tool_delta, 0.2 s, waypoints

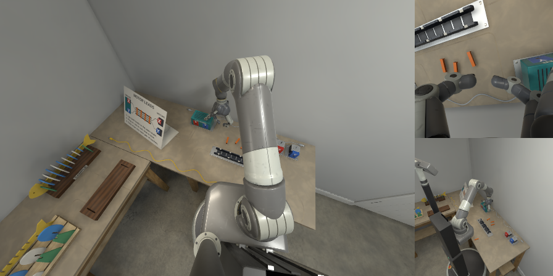R 97 752 575, 8 97 -22, -74 20 64, 25, tips 0 -25 158, 30 122 159, 0 23 160, -30 122 159. Base. Camera 1693, 0 85 53, 100 0 0

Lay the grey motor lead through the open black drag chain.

R471461521496489480499t500500500i500504496m500500500r500503497
